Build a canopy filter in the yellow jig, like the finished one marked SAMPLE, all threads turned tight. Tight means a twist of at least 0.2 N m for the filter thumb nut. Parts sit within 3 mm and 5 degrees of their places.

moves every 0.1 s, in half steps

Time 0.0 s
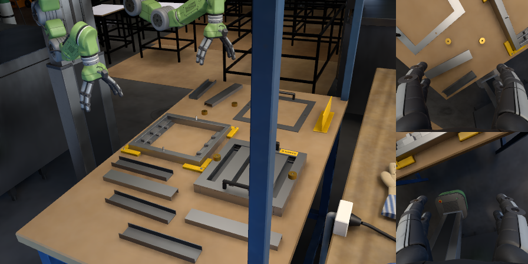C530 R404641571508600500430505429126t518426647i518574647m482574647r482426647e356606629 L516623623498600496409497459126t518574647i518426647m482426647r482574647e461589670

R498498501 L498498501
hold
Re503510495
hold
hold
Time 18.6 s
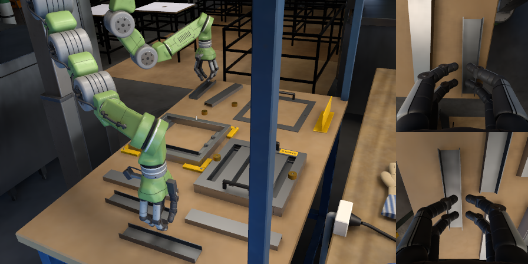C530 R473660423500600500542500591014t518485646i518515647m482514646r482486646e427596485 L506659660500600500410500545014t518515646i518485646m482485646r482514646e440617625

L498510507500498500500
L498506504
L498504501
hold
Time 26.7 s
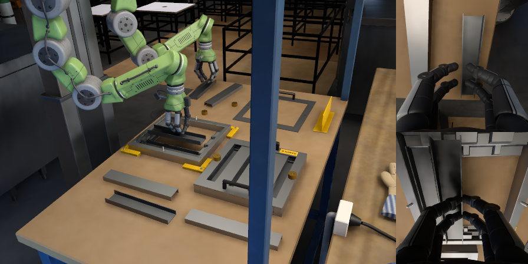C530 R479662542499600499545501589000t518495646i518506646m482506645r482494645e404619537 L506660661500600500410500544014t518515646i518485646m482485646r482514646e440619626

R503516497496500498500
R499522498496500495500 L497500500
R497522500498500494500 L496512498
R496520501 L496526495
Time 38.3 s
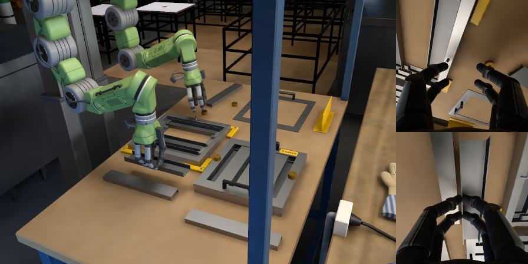C530 R462657485500600499547500588000t518495646i518506646m482506645r482495646e402617528 L498657584519597488507511599053t518535646i518465646m482466646r482535647e425620631

R533494613503498500500 L543502598491452484500
R533494613 L545502599496452490500
R535494613 L545502599499452496500
R534496614e502498514 L548502599501452504500
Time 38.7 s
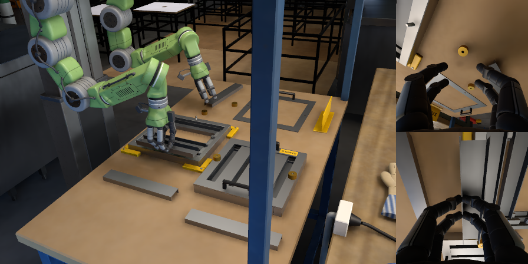C530 R469656508500600500547500588000t518495646i518506646m482506645r482495646e400618533 L508657604530595491474517595054t518535647i518465646m482465646r482535646e418620628

R535494613503500497500 L549502598502452509500
R535494613 L548502597502452517500
R534498611 L547502592501454523500
R530500604 L543500582500460524500
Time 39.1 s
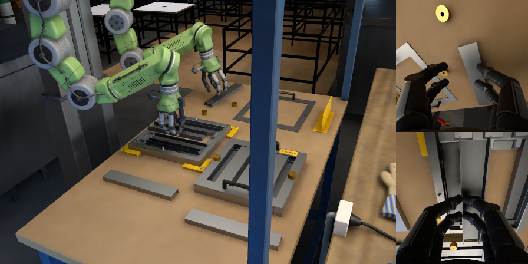C530 R475655528501600500547500588000t518495646i518506646m482506645r482495646e403618536 L516658622523597499446513583054t518535647i518465646m482465646r482535646e431621624

R524506591 L537500572499466523500
R518516569 L530500561497472521500
R511522546 L524502551497476518500
R504522523 L517502538499482514500
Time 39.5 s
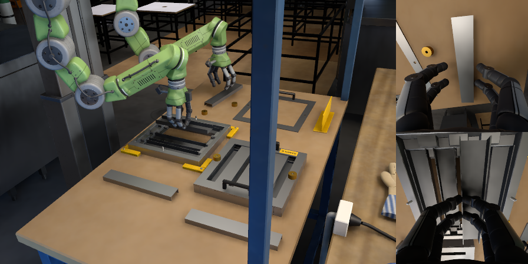C530 R480658545500600500547499588000t518495646i518506646m482506645r482495645e407619538 L523658637507600500427505568054t518535647i518465646m482465646r482535646e448619625

R501518507 L510504526501486510500
R497512500 L506504516501490504500
R497506500 L504504510500494503500
R497502500 L501504507
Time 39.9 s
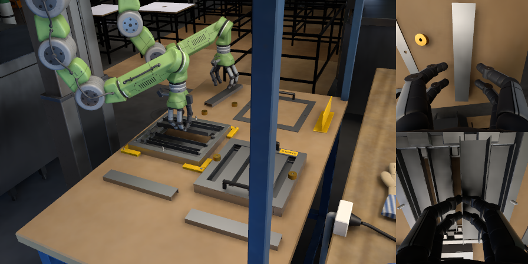C530 R481662547501600501547499588000t518495646i518506646m482506645r482495645e406620538 L526660642500600500421500561054t518535647i518465646m482465646r482535646e453618627

L500502503500498500500
hold
hold
hold
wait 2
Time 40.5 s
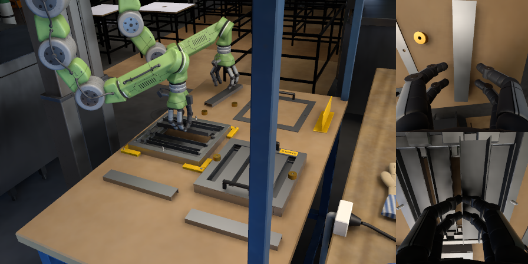C530 R481662547501600501547499588000t518495646i518506646m482506645r482495645e406620538 L526660642500600500420500560054t518535647i518465646m482465646r482535646e453618627

R496500495 L495498497
hold
hold
L499498498
hold
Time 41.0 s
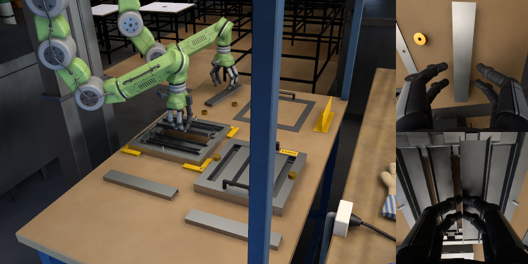C530 R480662546501600501547499588000t518495646i518506646m482506645r482495645e406620538 L526660642500600500420500560054t518535647i518465646m482465646r482535646e453618627

hold
R499498498502498499500
R500500497
R500510497500498497500
R499520498499500496500
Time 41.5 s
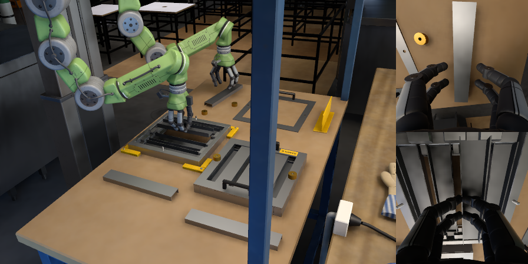C530 R481662546501600502546498589000t518495646i518506646m482506645r482495645e406620538 L526660642500600500420500560054t518535647i518465646m482465646r482535646e453618627

R496524501499500496500 L497510500
R496520501499500496500 L497526500
R496514501 L497534500
R493510501 L497536500
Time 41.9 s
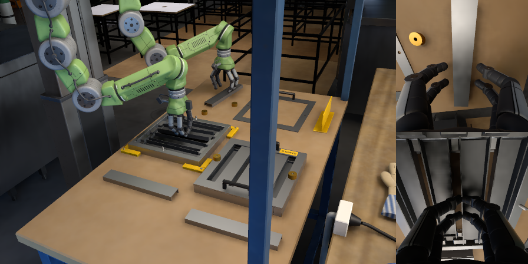C530 R481667546504600501546498589000t518495646i518506646m482506645r482495645e403622538 L526664642500600500420500560054t518535647i518465646m482465646r482535646e452619627

R493506501 L499530498
R494506500501500502500 L497524497
R499506498504500505500 L496516498
R500506497505500506500 L496510501
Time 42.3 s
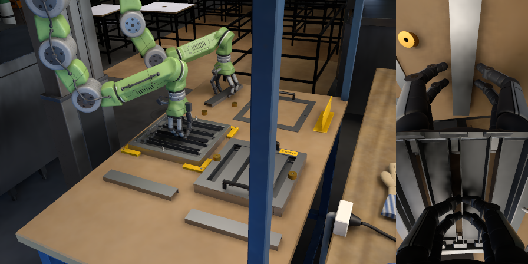C530 R480669546502600502546497589000t518495646i518506646m482506645r482495646e403622538 L526671642500600500420500560054t518535647i518465646m482465646r482535646e451620627

L497504500
R499500498
hold
Rt500522487i500468479m500470480r500530480 Lt500498500i500501500m500501500r500498500
Rt500510495i500485493m500486493r500514493 Lt500495500i500505500m500505500r500495500
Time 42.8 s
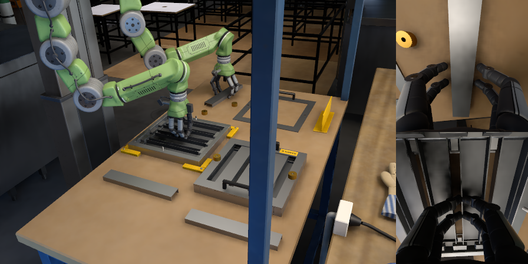C530 R481669546501600503546497589000t518495646i518506646m482506645r482495645e404621538 L526671642500600500420500560054t518534647i518465646m482465646r482535646e451620627

Rt500499500i500500501m500500501r500500501
Rt500499500i500501500m500501500r500499500 Lt500495500i500505500m500505500r500495500
Rt500498500i500501500m500501500r500498500 Lt500495500i500505500m500505500r500495500
Ri500500499 Lt500498500i500505500m500505500r500495500
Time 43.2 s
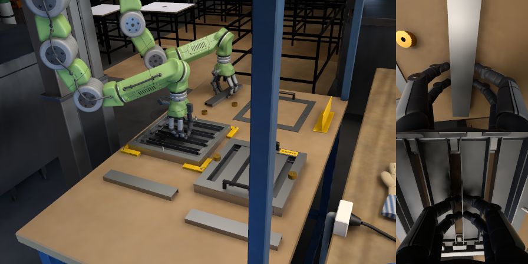C530 R481669547501600503546497589000t518493646i518509647m482509647r482494646e404621538 L526671642500600500420500560044t518529647i518470646m482470647r482530647e451620627

Rt500499500i500500499m500500499r500498500 Lt500501500i500501500m500500501r500495500
Rr500497500 Lt500491498i500512497m500512497r500488497
Ri500499499 Lt500480493i500527490m500527490r500473490
Ri500499499m500499499r500496501 L497498500500502500500t500471488i500540482m500541481r500460481
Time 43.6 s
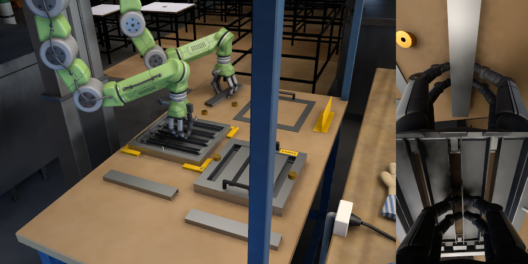C530 R481669546501600503546497589002t518492646i518510647m482510646r482494645e404621538 L526672642500600500420500560039t518527646i518472646m482472647r482527646e451620627

Lt500472488i500540481m500540481
Ri500499499
Ri500498499m500499499r500496502 Li500539482
Rr500495502
hold
Rm500498500 L499496498
R496490498r500494502 L499486498
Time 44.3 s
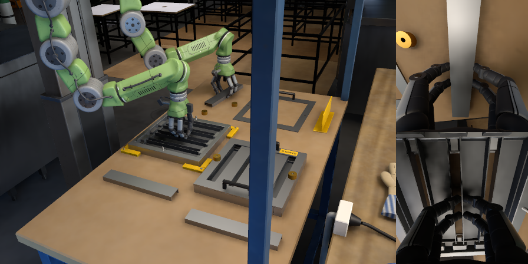C530 R481669546501600503546497589001t518492646i518509646m482509645r482493645e404621538 L526671642500600500421500561038t518526646i518473646m482473646r482526646e451620627

R496478498t500498500i500500499m500499500r500493502 L497472497
R495458494t500492500i500507500m500508500r500486502 L491458487500504500500
R492444485499500496500t500486500i500514501m500515501r500487500 L485450474500510500500
R481448463498500486500t500482500i500519501m500520501r500485499 L475454450500520500500
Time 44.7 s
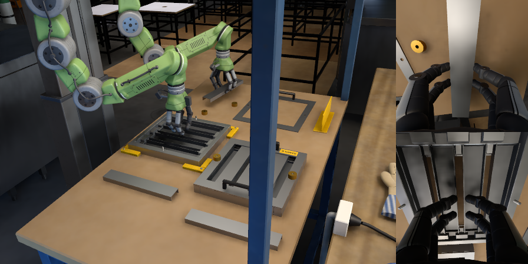C530 R480660544503600503546496589019t518481646i518517646m482518646r482479647e404621538 L524663638500600500424500564038t518526646i518473646m482473646r482526646e451619626

R467464438497500476500t500481500i500520501m500520501r500485499 L465468430500528500500
R454480418495500470500i500515500r500488500 L457480415500534500500
R451488408491500468500i500509500m500508500 L453486408500538500500
R449492403487500474500 L452488406500540500500
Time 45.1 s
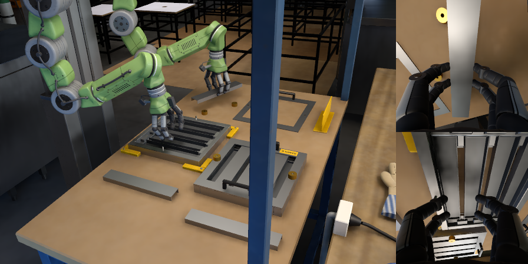C530 R472656527524597499544490589052t518466646i518534646m482534646r482466646e387622537 L516659621500600501442500581038t518526646i518473646m482473646r482526646e443619624

R452494403484502482500t500499500 L452492406498538501500
R455498404485502492500r500499500 L455494406498538501500
R455498404486502502500 L455496406498538501500
R457496402491502514500 L456496408498538501500
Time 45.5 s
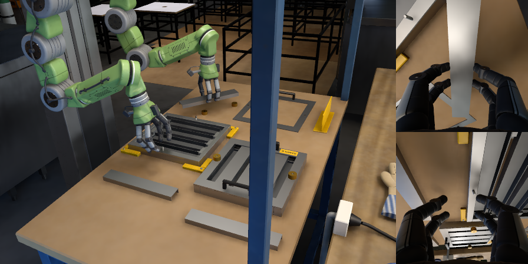C530 R464655509529595490544496589053t518465646i518535646m482534646r482466646e378621541 L508658604500600501463499593038t518526646i518473646m482473646r482526646e437619624

R458496401497502521500 L455496406498538501500
R461496404504500526500 L455494404497540500500
R462498411510500529500 L455494404497540500500
R467500423511500528500 L455494406498538501500
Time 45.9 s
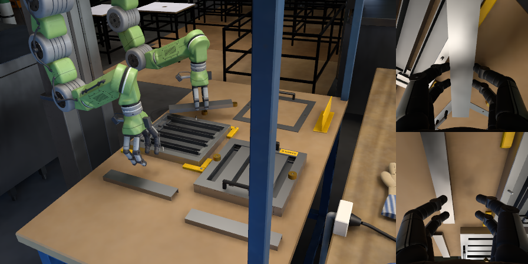C530 R454655488511599494545501589053t518465646i518535646m482535646r482465646e389621537 L497657582501600501494499600038t518526646i518473646m482473646r482526646e437618624

R473504436511500522500 L455494406498538501500
R480510451509500516500 L455494406498538501500
R485516465506500510500 L453496408498538501500
R488518481502500506500 L455496409498538501500
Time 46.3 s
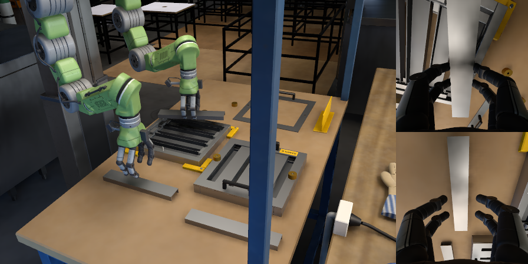C530 R450658478500600500545500589053t518465646i518535646m482535646r482465646e397618530 L488657563500600501521499598038t518526646i518473646m482473646r482526646e441618619

R493516492 L459496414497536500500
R497512500 L464500425497530500500
R500506500 L470506439498526501500
L477514453498520501500
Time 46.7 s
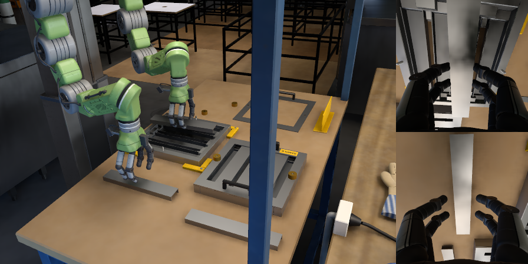C530 R450660477500600500545500589053t518465646i518535646m482535646r482465646e397619530 L481658548500600501541499591038t518526646i518473646m482473646r482526646e444618612

R500500503 L485518468498514501500
L491520484
L496516495497502500500
L498510501
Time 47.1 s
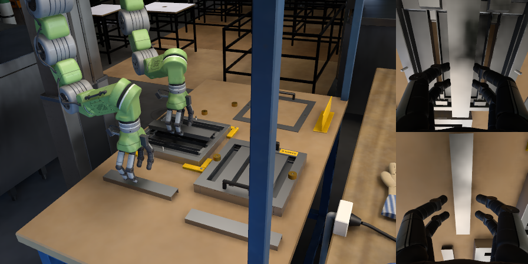C530 R450660478500600500545500589053t518465646i518535646m482535646r482465646e397619530 L480662544500600500545499589038t518526646i518473646m482473646r482526646e444619609

L498506501
hold
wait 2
L500498503
hold
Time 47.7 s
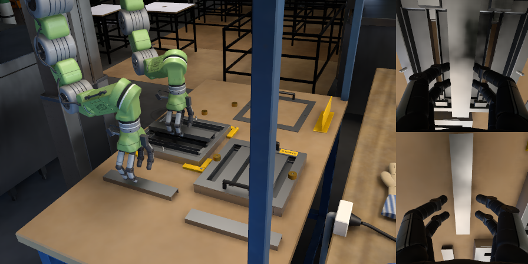C530 R450660478500600500545500589053t518465646i518535646m482535646r482465646e397619530 L480662544500600500545500589038t518526646i518473646m482473646r482526646e444619610

R500498503 L500498506
R500498506 L501498507
hold
hold
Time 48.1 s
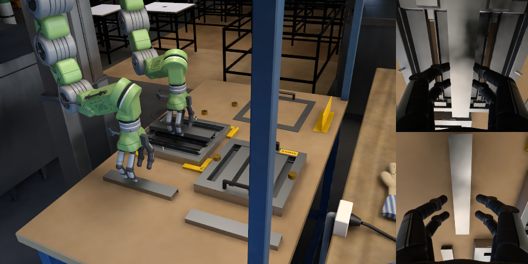C530 R450660478500600500545500589053t518465646i518535646m482535646r482465646e397619530 L480662545500600500545500589038t518526646i518473646m482473646r482526646e444619610

hold
L498500501499502498500
L498500504496502498500
L498504504496502498500
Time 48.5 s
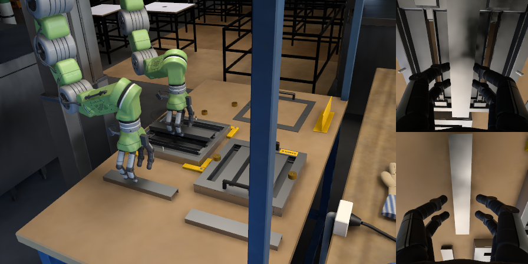C530 R450660478500600500545500589053t518465646i518535646m482535646r482465646e397619530 L480663545501600498546501589038t518526646i518473646m482473646r482526646e444619611

R498500501 L498508504496500495500
R500512503501502502500 L495510504
R500528503 L494508505
R497536503 L494508502
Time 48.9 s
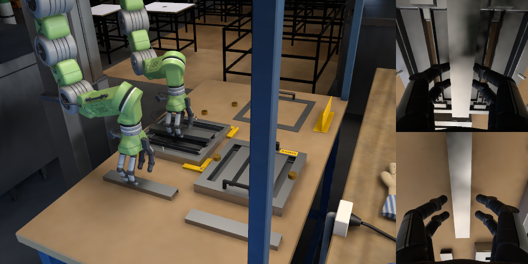C530 R450664478499600501545500589053t518465646i518535646m482535646r482465646e397620530 L480665545503600497546501589038t518526646i518473646m482473646r482526646e442620613

R497536503 L496508501501500502500
R498530501 L498510501503500503500
R500522503 L501512502502500506500
R498514504 L501512502
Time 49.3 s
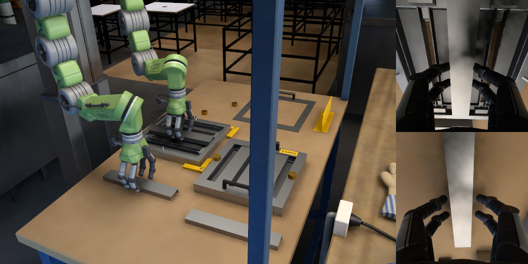C530 R450670478499600501546500589053t518465646i518535646m482535646r482465646e396621531 L480667545500600499546501589037t518526646i518473646m482473646r482526646e443620612

R498508504 L501508502501500502500
R498504501 L500504503501500502500
hold
hold
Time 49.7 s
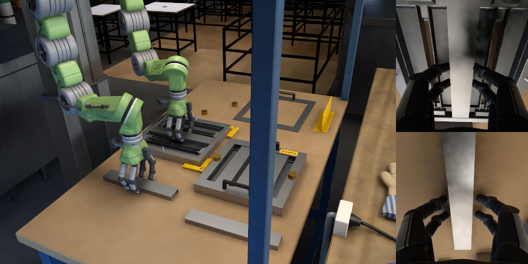C530 R450671478499600501546500589053t518465646i518535646m482535646r482465646e396621531 L480668545499600500546501589038t518526646i518473646m482472646r482526646e443620612

Rt500502500i500498500m500497500r500503500 Lt500480493i500531488m500531488r500470488
Rt500505500i500495500m500495500r500505500 Lt500493498i500511497m500511497r500489497
Lt500501500i500499500m500499500r500501500
Rt500505500i500495500m500495500r500505500 Lt500501500i500499500m500499500r500501500
Rt500505500i500495500m500495500r500505500 Lt500502500i500499500m500499500r500502500
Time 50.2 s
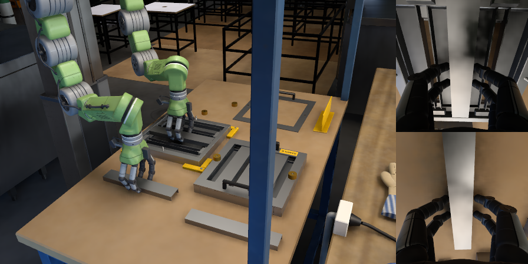C530 R450671478499600500546500589045t518469646i518531646m482530647r482469646e396621531 L480668545499600500546501589041t518527646i518470646m482470646r482527646e443620612

Rt500505500m500495500r500505500 Lt500502500i500499500m500499500r500502500
Rt500501500i500499500m500498500r500501500 Lt500505500i500496500m500497500r500505500
Rt500511497i500484495m500483495r500516495 Li500496500m500496500r500505500
Rt500521492i500469488m500468487r500531488
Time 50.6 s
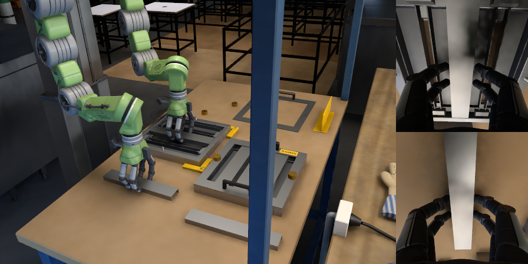C530 R450671478499600500545500589040t518472647i518528646m482528647r482472647e396621531 L480668545499600500546501589049t518532646i518467646m482468646r482532646e443620612

Rt500529488i500460481m500460481r500540481 Li500499500m500498500
Ri500461483 Lt500501500
Rt500527489
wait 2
R500484503 L498486501
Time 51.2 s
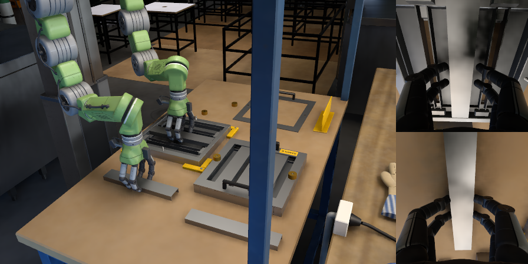C530 R450671478499600501546500589037t518474646i518527646m482527646r482473646e396621531 L480668545499600500546501589052t518533646i518466646m482466646r482533646e443620612

R500468506 L500470503
R505454517 L504454510497498497500
R512448535 L506450522495494494500
R524452561 L516456542487486488500
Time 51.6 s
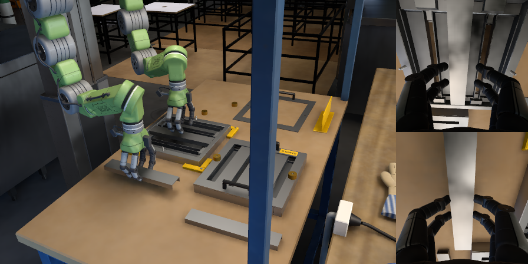C530 R452662483499600500546500589037t518474646i518527646m482527646r482473646e396620531 L481659548502600497543502590052t518533646i518466646m482466646r482533646e443619613

R536466586 L526468560481480485500
R542478599 L535476576480474483500
R545482602500500500500 L539480583483472483500
R545486602 L537482582487472485500
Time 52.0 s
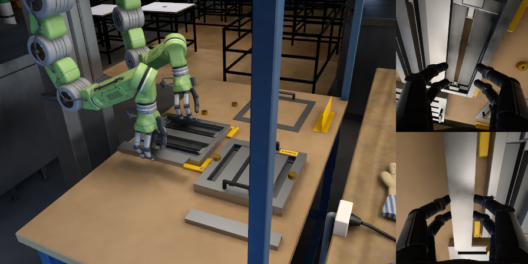C530 R459658500499600499546501589037t518474646i518527646m482527646r482473646e395619534 L488655561514598485529510595052t518533646i518466646m482466646r482533646e435621626

R543488601e502488506 L534482574489474488500e474498528
R542488599e507482505 L529484563492478491500e461496529
R541488598e514480504 L524486551491482492500e478496514
R537492587e517488504 L516492536492486494500
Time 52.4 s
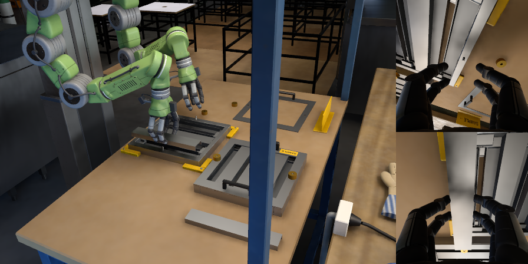C530 R468655520499600499546501589037t518474646i518527646m482527646r482473646e397616535 L494651574523596481514516598052t518533646i518466646m482466646r482533646e427620633

R531502574e518500505 L510496526495490494500e477496513
R520516547e511508504 L505498514e484492509
R510528523 Le494494502
R501528507 L499500498500500500500
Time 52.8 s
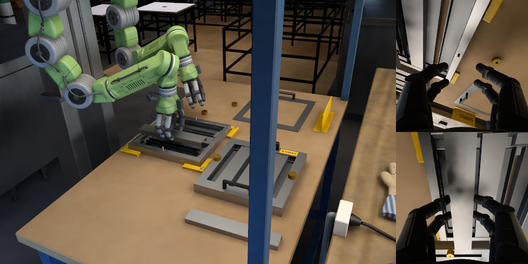C530 R473659531499600500546501589037t518474646i518527646m482527646r482473646e399617536 L496651577526595480510518598052t518533646i518466646m482466646r482533646e423620634

R500518500
R499512498
R497506500
R497502500
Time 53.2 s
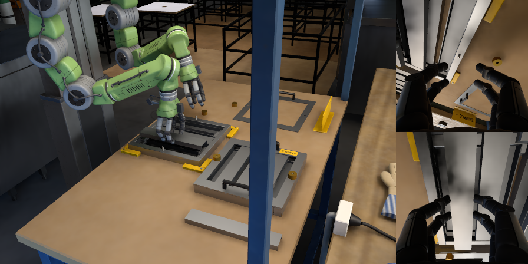C530 R473662531499600500545500589037t518474646i518527646m482527646r482473646e399618536 L496651577526595480510518598052t518533646i518466646m482466646r482533646e424620634

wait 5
L497500500
R497498500
hold
hold
hold
R500500500499498498500
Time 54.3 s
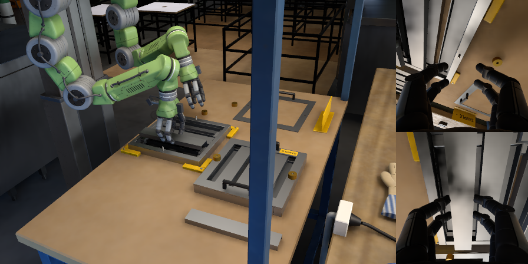C530 R473662531499600500545500589037t518474646i518527646m482527646r482473646e398618536 L496651577526595480510518598052t518533646i518466646m482466646r482533646e424620634

R502504499499498496500
R502506499498500494500
R497508500
R494508502497500497500
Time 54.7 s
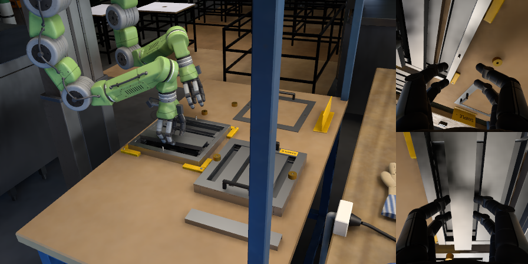C530 R473664531502600499545500589037t518474646i518527646m482527646r482473646e397619536 L496651577526595480510518598052t518533646i518466646m482466646r482533646e424620634

R494508502
R494508502500500500500
R497508503501500502500
R498512501503500503500
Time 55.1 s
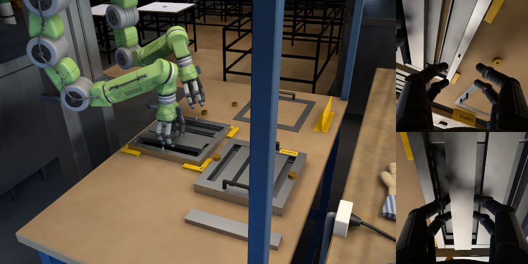C530 R472666531502600499545500589037t518474646i518527646m482527646r482473646e396619536 L496651577526595480510518598052t518533646i518466646m482466646r482533646e424620634

R500512500504500505500
R500510497
R502506499500500503500t500521492i500470488m500470488r500530488
Rt500507498i500489497m500489497r500511497
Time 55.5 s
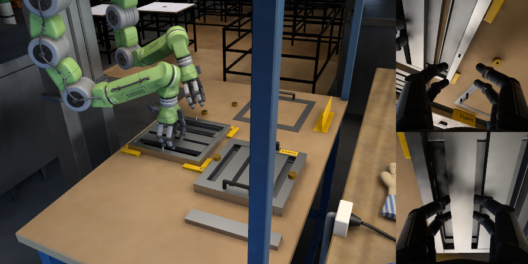C530 R473668531499600500545500589038t518473646i518527646m482527646r482473646e398620536 L496651577526595480510518598052t518533646i518466646m482466646r482533646e424620634

Rt500499500i500501500m500501500r500500501
Rt500499500i500501500m500502500r500499500
Rt500499500i500502500m500502500r500499500
Rt500499499i500503500m500503500r500499499
